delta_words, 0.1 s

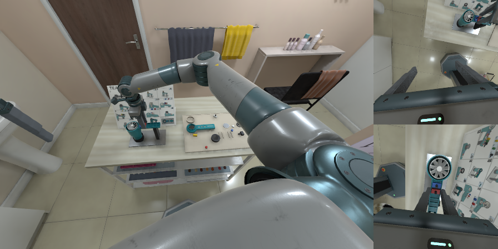R -250 580 456, 0 100 0, -8 0 100, 34. L -464 306 165, 0 100 0, 91 0 41, 128. Base. Head -24 52. Camera 1580, 0 79 61, 100 0 0

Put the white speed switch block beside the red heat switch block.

R up 3 L right 0 tipaway 0 B500500500
